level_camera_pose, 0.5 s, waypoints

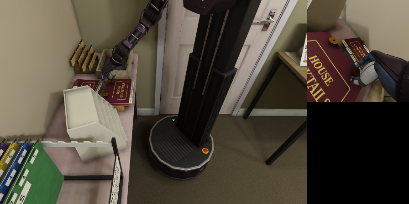R -236 651 816, 0 100 1, -96 0 -29, 16, tips 12 19 104, 13 58 105, 6 37 60, -8 34 53, -18 33 48. Base. Camera 1466, 2 70 71, 100 -3 0
R441663454500600501404500471016t500500500i500500500m500500500r500500500l500500500 B500500500

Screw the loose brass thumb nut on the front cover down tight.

R441663454500600500407500464000t502520495i503480494m500500499l501500500
